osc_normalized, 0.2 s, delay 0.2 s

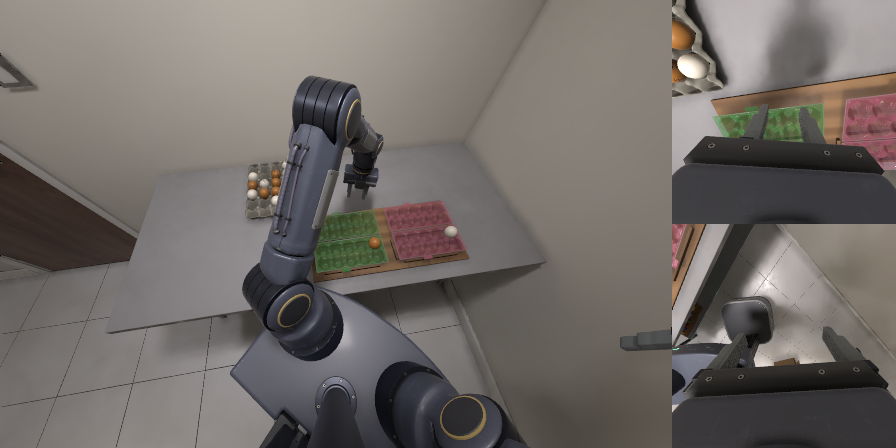R 326 -397 1156, 0 0 -100, 0 -100 0, 110. L 508 283 918, -8 5 -100, 48 -88 -8, 44. Base. Head 35 58. Camera 29 39 1567, 43 30 -85, 57 -82 0

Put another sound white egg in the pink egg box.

[0.000, 0.000, 0.000, 0.000, 0.000, 0.000, -1.00, -0.090, 0.288, -0.003, 0.059, 0.035, 0.107, 0.20, 0.000, 0.000, 0.000, 0.000, 0.000]
